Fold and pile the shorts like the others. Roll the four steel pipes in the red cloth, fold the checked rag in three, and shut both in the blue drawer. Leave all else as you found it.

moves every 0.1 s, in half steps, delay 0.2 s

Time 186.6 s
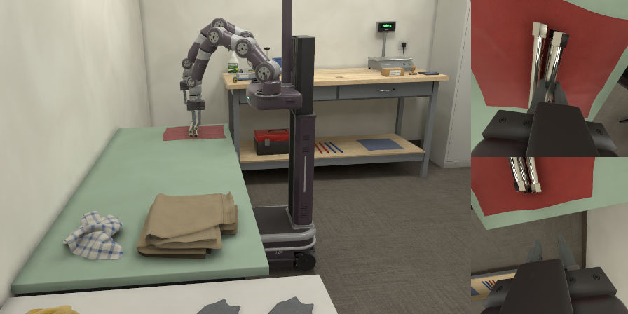C518 R431618855500600500400500491033e478510856 L444636807500600500600500506018e479521791

L501506497
L500506500
L502504499
L502504499
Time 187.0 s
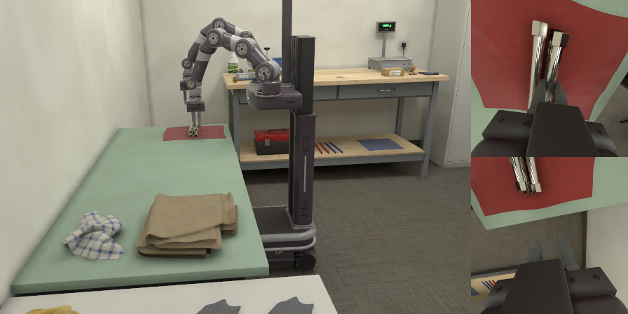C518 R431618855500600500400500491033e478510856 L444638806500600500600500506018e478522791

L502506499
L502504499
L502502499500500500510
hold
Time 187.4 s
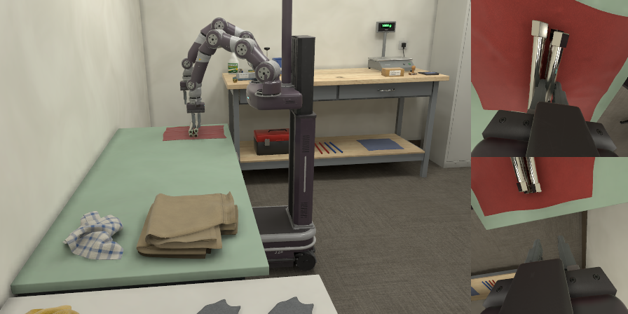C518 R431618855500600500400500491033e478510856 L443640807500600500600500506018e477524792

hold
L504498498
L506498499
hold
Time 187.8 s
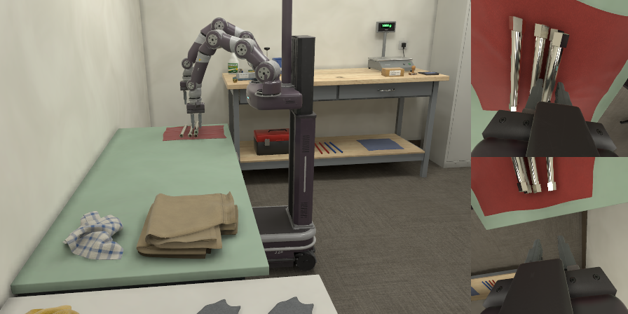C518 R431618855500600500400500491033e478510856 L443640807500600500600500506028e477524792

L504498500
L504496498
L504490498
L502484499500500500497
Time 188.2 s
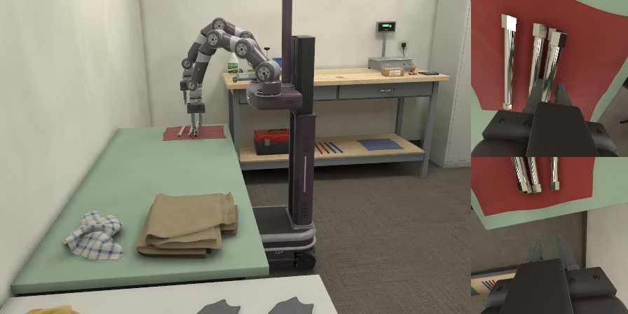C518 R431618855500600500400500491033e478510856 L444640807500600499600500506028e477524792

L502478499
L502474499
L502472499
L502470499
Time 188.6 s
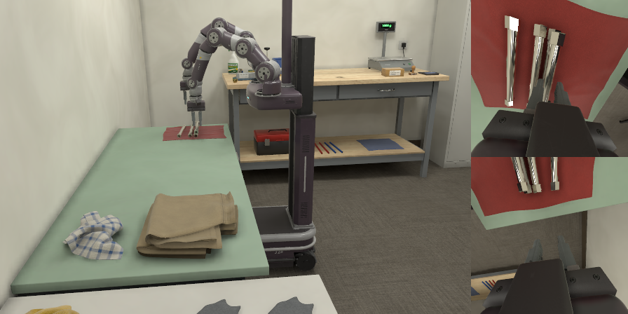C518 R431618855500600500400500491033e478510856 L444636807500600500600500506025e479522791

L502470499
L502474499
L501476497
L501482497
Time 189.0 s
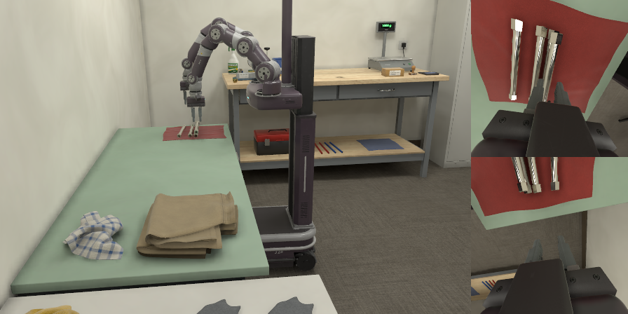C518 R431618855500600500400500491033e478510856 L444630807500600500600500506025e481517790

L502488499
hold
hold
hold
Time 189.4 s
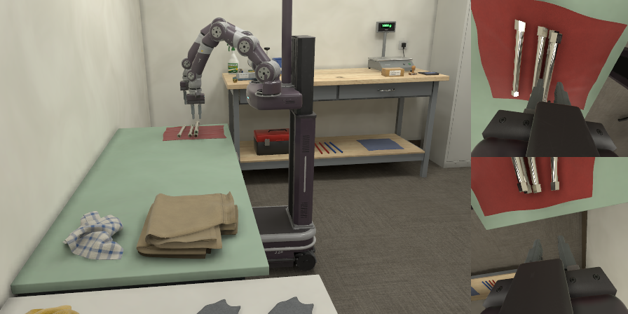C518 R431618855500600500400500491033e478510856 L444627806500600500600500506025e482515790

R507498496500500500503 L505498497500500500503
R513500495 L510498493500500500504
R522502491 L516498487
R529502487 L523500483
R536504483 L527500479
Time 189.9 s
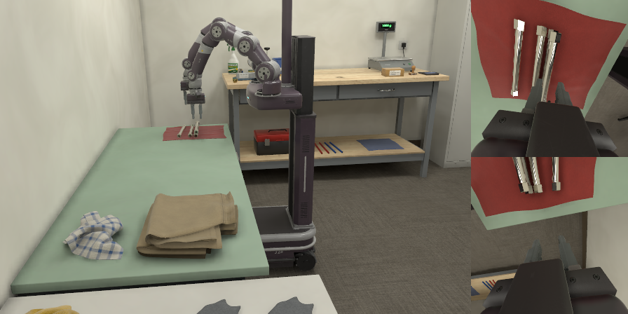C518 R432619854500600500400500491036e479509856 L445627806500600499600500506029e483514789

R543506480 L532498474500500500503
R550508479 L539498471500498500500
R553508477 L541500470
R557510475 L542500469
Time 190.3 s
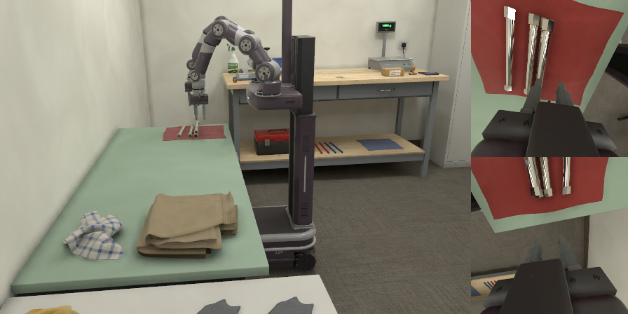C518 R439620851500600500400500491036e482507854 L450627802500600500600500506032e485512787

R559512474500500500503 L544500468500498500503
R559512474 L544502468
R559514476 L544502468
R557514475 L543502471
